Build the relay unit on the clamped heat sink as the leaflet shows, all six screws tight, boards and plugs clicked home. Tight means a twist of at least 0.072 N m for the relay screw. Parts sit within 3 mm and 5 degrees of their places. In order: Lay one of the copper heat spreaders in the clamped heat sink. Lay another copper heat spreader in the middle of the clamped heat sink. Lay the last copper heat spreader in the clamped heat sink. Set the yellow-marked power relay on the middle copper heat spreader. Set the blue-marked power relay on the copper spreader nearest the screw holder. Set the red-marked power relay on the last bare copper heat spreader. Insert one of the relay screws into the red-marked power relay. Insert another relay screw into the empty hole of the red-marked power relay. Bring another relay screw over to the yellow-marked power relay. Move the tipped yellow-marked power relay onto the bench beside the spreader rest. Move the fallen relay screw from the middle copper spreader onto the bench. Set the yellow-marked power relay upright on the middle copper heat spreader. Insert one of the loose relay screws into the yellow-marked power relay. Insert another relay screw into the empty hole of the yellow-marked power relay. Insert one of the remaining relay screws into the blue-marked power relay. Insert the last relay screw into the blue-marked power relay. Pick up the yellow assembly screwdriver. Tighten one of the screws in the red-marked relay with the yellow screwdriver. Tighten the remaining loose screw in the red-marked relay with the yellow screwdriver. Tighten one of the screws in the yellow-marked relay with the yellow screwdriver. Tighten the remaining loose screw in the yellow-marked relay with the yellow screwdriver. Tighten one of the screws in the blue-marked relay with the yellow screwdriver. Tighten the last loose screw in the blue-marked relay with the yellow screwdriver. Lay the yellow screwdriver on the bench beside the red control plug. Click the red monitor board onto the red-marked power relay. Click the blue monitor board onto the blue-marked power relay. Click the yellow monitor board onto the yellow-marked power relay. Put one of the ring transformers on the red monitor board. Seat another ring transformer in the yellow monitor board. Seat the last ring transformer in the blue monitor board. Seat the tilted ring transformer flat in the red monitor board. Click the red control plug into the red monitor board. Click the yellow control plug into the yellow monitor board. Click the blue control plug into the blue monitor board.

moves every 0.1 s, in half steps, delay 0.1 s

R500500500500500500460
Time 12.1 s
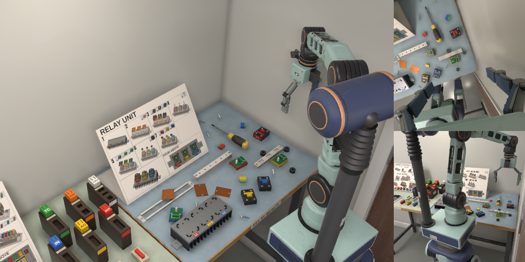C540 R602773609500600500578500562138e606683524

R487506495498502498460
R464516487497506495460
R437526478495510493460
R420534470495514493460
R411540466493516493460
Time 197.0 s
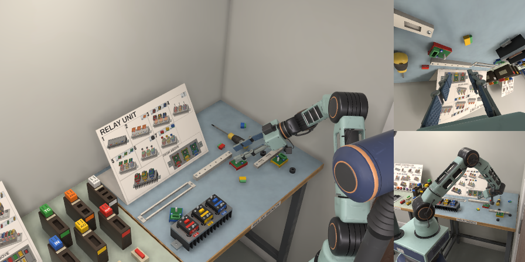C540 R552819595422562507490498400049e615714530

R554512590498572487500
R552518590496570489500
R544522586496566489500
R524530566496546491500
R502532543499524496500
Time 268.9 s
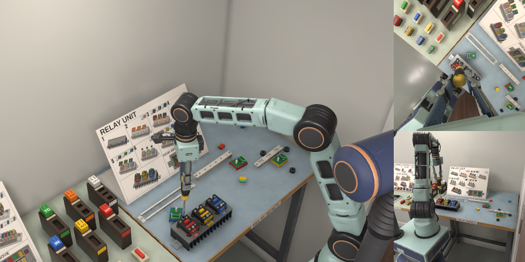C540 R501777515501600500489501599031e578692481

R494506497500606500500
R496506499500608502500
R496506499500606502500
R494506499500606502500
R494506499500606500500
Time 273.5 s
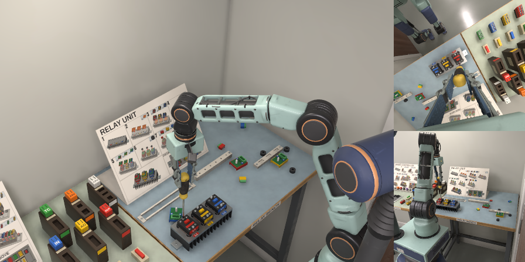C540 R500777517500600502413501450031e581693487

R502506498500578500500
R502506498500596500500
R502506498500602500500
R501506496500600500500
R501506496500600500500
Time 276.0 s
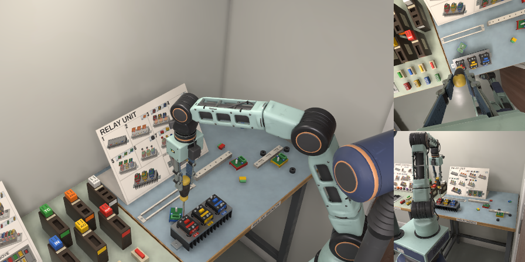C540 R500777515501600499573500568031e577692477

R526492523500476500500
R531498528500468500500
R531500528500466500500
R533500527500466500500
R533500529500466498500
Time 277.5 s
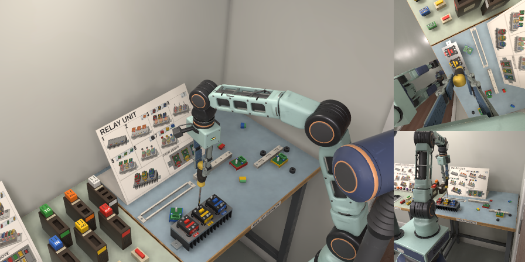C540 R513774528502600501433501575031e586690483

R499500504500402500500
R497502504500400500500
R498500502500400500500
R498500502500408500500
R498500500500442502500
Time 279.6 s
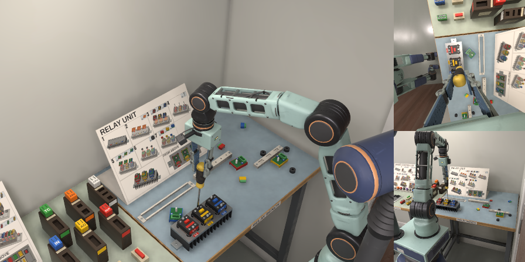C540 R513777528501600501425500567031e586690483

R499506496500606498500
R501506496500606500500
R498506498500608500500
R498506498500606500500
R496506497500606498500
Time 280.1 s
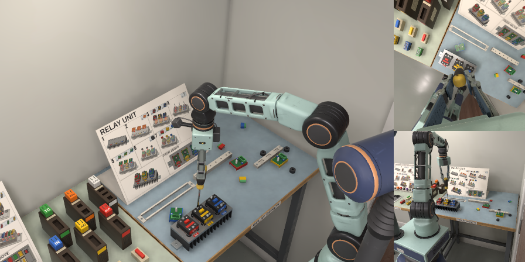C540 R513777527501600499514501599031e584690481

R496506497500606500500
R496506499500606500500
R496506499500606500500e487502485
R496506501500606500500
R496506501500604500500
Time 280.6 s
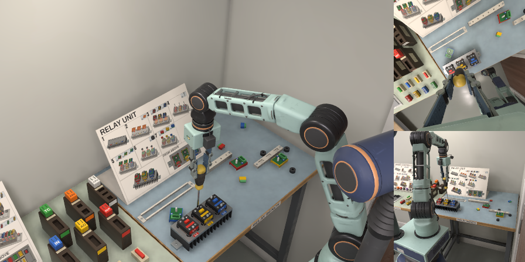C540 R512777527500600498590501543031e582690478

R496506501500604500500
R496506501500604500500
R497506504500606500500
R497506504500606500500
R499506504500606500500
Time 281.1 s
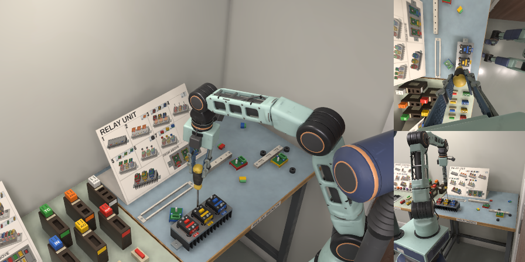C540 R511777527498600499586501449031e580690475

R500504502500598500500
R500496502500560500500
R498488500500516500500
R498486498500460500500
R501492496500418500500
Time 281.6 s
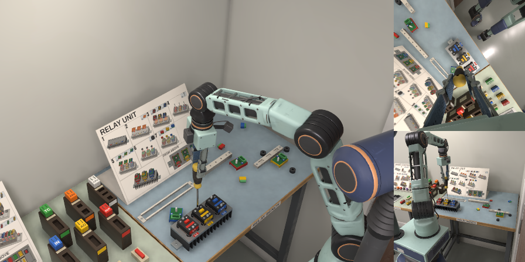C540 R511776528498600500538501407031e579691473

R501498496500400500500
R503500496500396500500
R503500496500396500500
R503500496500396500500
R502500498498396500500
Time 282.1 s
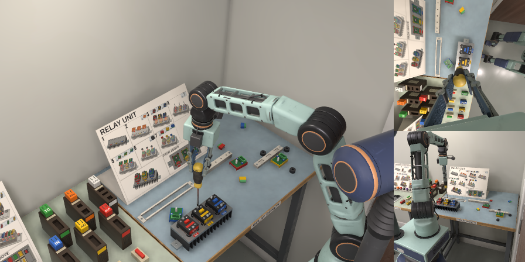C540 R511775527499600499596501470031e581690476

R504500499498396500500
R504502501500394500500
R504500499500396500500
R504500499500394500500
R504500501500394500500
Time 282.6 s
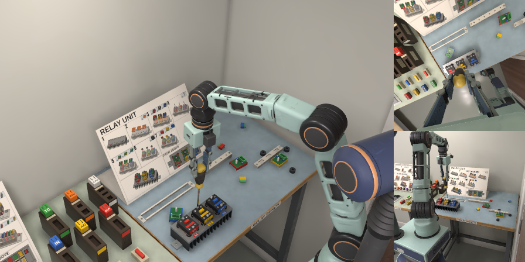C540 R512775527500600498578501562031e583690479

R504500503500396500500
R502500502500394500500
R502500502500394500500
R501500504500396500500
R501500504500396500500e502500502
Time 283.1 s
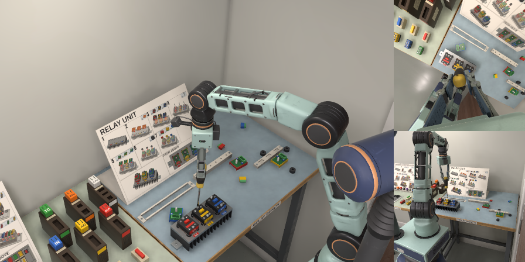C540 R513775527502600499491501600031e584690482

R501500504500396500500
R500500502500394500500
R499500504500394500500
R497500504500396500500
R497500504500394500500
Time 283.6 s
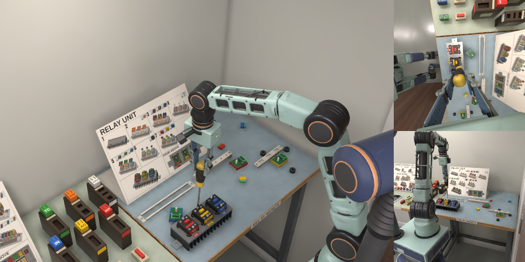C540 R513775528502600501412501548031e585690483

R498500502500396500500
R498502502500402500500
R498508502500440502500
R498514500500478502500
R500510500500496500500
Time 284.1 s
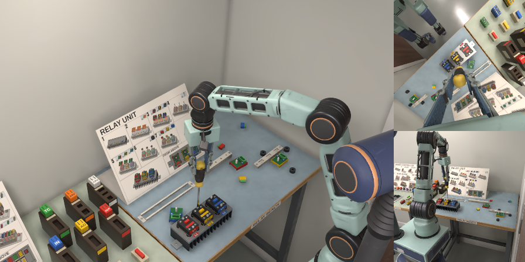C540 R512776529500600502406501466031e587690486

hold
hold
R500506500500544500500
R502506498500588500500
R502506498500604500500
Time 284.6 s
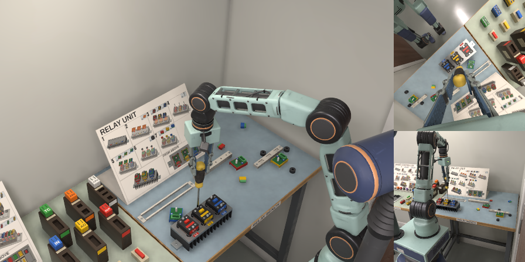C540 R512777529500600502403501476031e587690486

R503506496500608500500
R503506496500606500500
R501506496500606500500
R501506496500608500500
R499506496500608500500
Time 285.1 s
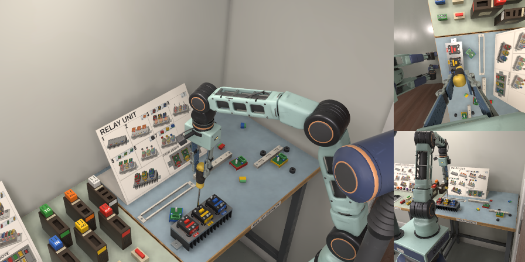C540 R513777528501600501425500566031e585690483

R499506496500608500500
R498506498500608500500
R496506497500606500500
R496506497500606500500
R496506497500606500500
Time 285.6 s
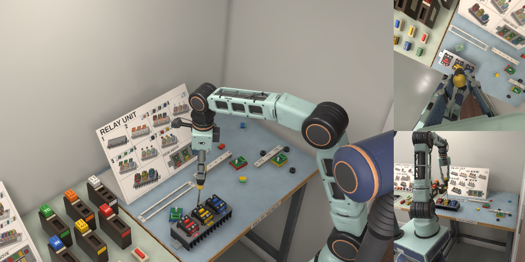C540 R513777527501600499514501599031e584690481

R496506499500606500500
R496506499500606500500e489502486
R496506501500608500500
R496506501500608500500
R496506501500606500500
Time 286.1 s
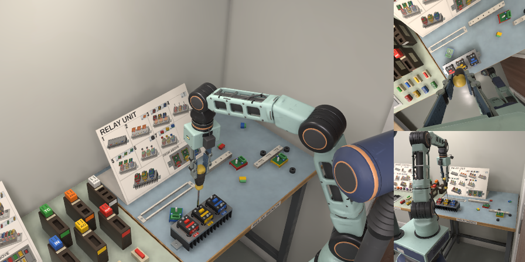C540 R512777527500600498590501543031e581690478

R496506501500606500500
R498506502500606500500
R497506504500608500500
R497506504500608500500
R499506504500608500500
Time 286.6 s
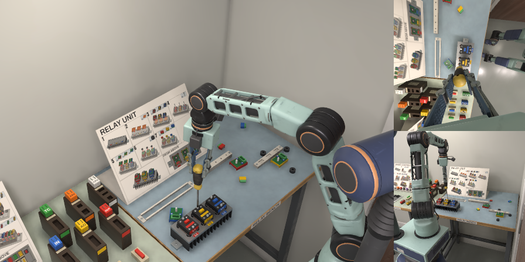C540 R511777527498600499586501450031e580690475

R499504504500600500500
R500496502500564500500
R498488500500518500500
R500486498500462500500
R501492496500418500500
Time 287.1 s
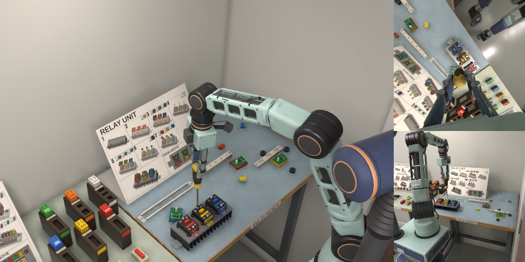C540 R511776528498600500538501407031e579691473

R501498496500400500500
R501500496500396500500
R503500496500394500500
R502500498500394500500
R504500499500396500500
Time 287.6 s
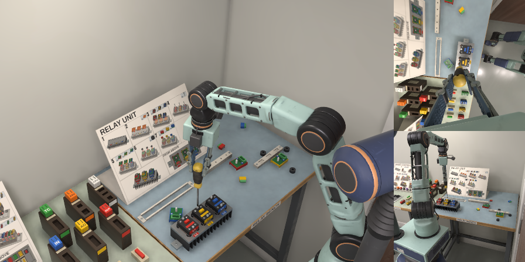C540 R511775527499600499595501470031e581690476

R504500499500396500500
R504500499498394500500
R504500499500394500500
R504502501500396500500
R504500501500396500500
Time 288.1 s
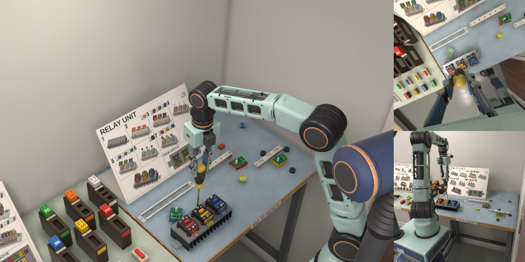C540 R512775527500600498578501563031e583690479

R504500503500394500500e499500504
R502500502500396500500
R502500502500394500500
R501500504500396500500
R501500504500394500500
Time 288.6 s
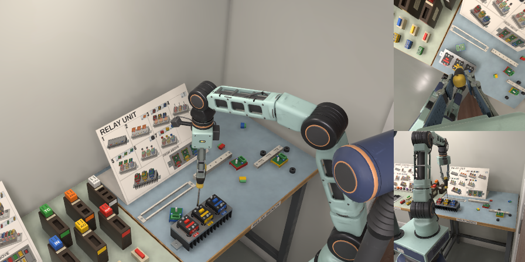C540 R513775527502600499491501600031e584690481

R502500502500394500500
R501500504500396500500
R499500504500394500500
R497500504500394500500
R496500501500396500500
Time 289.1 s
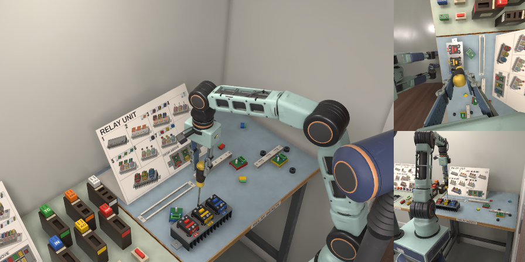C540 R513775528502600501412501548031e585690483

R496500501500394500500
R498502502500404500500
R498508502500438502500
R498514500
R500510500
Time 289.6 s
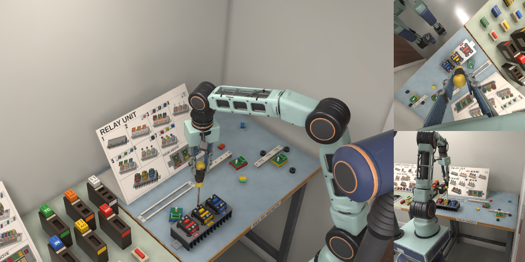C540 R512776529500600502406501466031e587690486

hold
hold
R500506500500544500500
R502506498500588500500
R502506498500604500500
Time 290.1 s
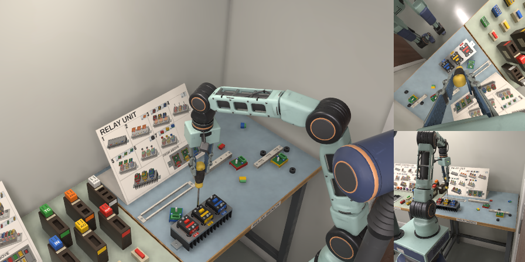C540 R512777529500600502403501476031e587690485

R503506496500608500500
R501506496500608500500
R501506496500608500500
R501506496500606500500
R499506496500608500500
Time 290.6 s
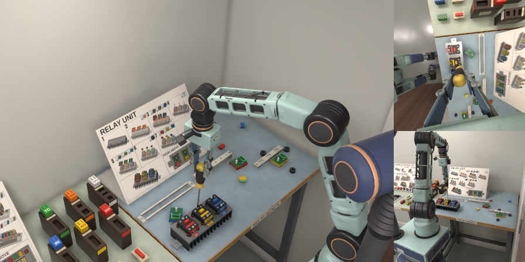C540 R513777528502600501425501566031e585690483

R499506496500606500500
R498506498500608500500
R496506497500606500500e489500486
R496506497500606500500
R494506497500608500500
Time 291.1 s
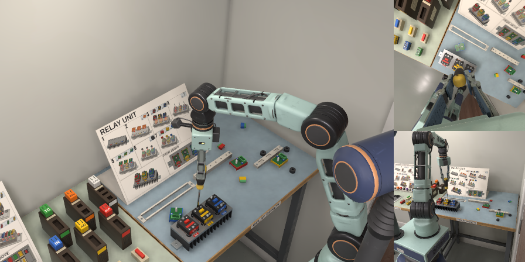C540 R513777527501600499514501599031e583690480

R496506499500608500500
R496506499500608500500
R496506499500606500500
R496506501500606500500
R496506501500608500500
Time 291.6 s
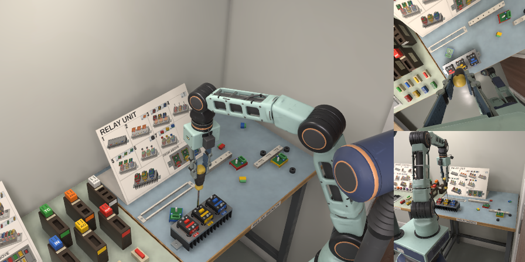C540 R512777527500600498590501544031e581690478

R496506501500606500500
R498506502502606500500
R497506504500606500500
R497506504500606500500
R497506504500610500500
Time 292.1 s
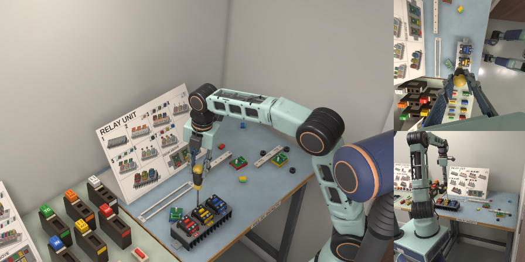C540 R511777527498600499587501450031e580690475

R499504504502602500500
R500496502500564500500
R500488502500516500500
R500486498500462500500
R501492496500418500500
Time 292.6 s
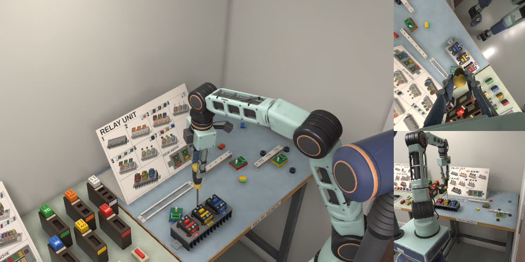C540 R511776528498600500538501407031e578691473

R501498496500398500500
R501500496500396500500
R503500496500396500500
R502500498500396500500
R502500498498396500500
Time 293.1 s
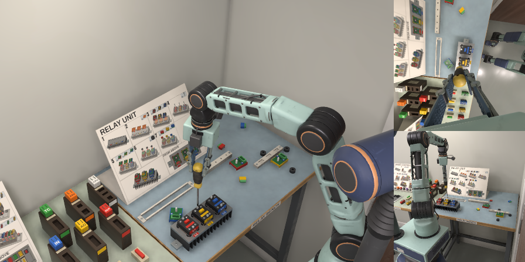C540 R511775527499600499595501470031e581690476

R504500499498396500500e501502504
R504500499500394500500
R504500499500396500500
R504500501500396500500
R504502503500396500500
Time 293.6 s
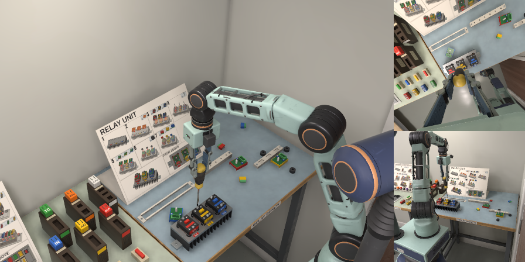C540 R512775527500600498578501563031e582690478

R504500501500394500500
R504500501500396500500
R504500503500396500500
R501500504500394500500
R499500504500394500500
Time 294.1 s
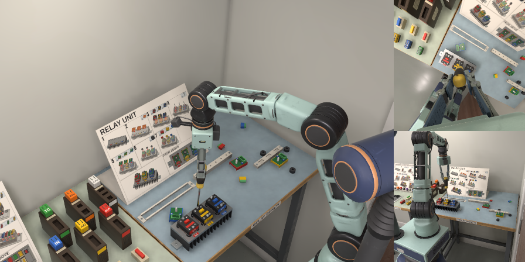C540 R513776527502600499492501600031e584690481

R499500504500398500500
R499500504500396500500
R499500504500396500500
R497500504500394500500
R498500502500396500500
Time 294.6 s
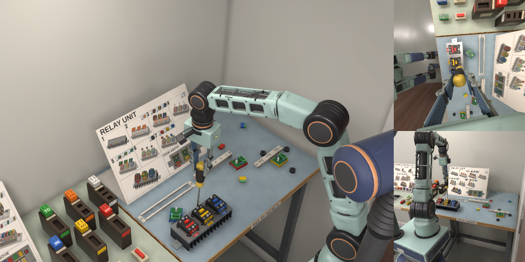C540 R513776528502600501412501548031e585690483

R496500501500394500500
R498502502500402500500
R498508502500440500500
R500514500
R500510500
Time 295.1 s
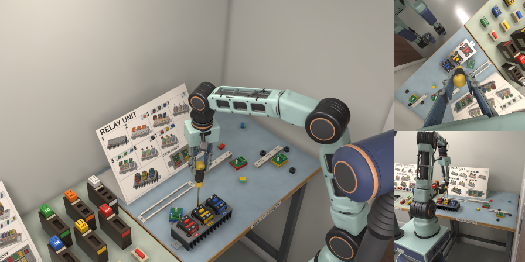C540 R512777529501600502406501466031e587690486

R500506500500500500500
hold
hold
R502506500500544500500
R504506499500588500500
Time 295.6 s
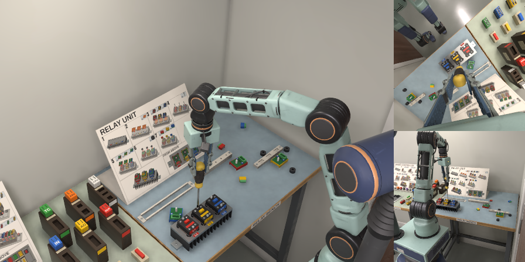C540 R512777529500600502407501464031e587690486

R502506498500606500500
R503506496500608500500
R501506496500608500500e487500485
R501506496500608500500
R499506496500604500500
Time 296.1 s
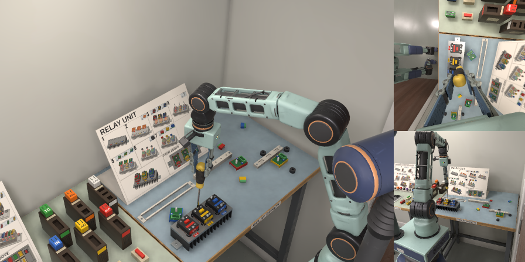C540 R513777528501600501414501551031e585690483

R499506496500606500500
R499506496500610500500
R499506496500606500500
R496506497500606500500
R496506497500608500500
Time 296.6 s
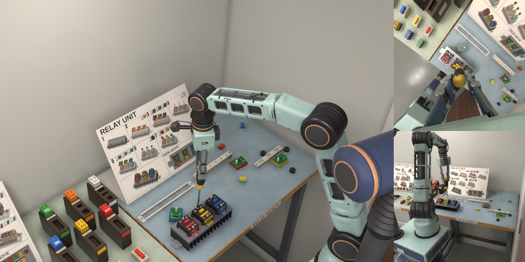C540 R513777527502600499494501600031e583690481

R496506499500606500500
R496506499500606500500
R496506499500606500500
R494506499500606500500
R496506501502608500500
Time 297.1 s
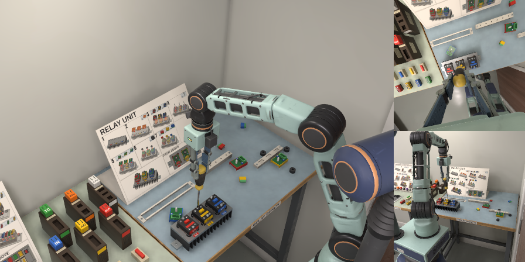C540 R512777527500600498579501561031e581690478

R496506501500608500500
R495506503500608500500
R495506503502608500500
R498506502502606500500
R497506504502606500500
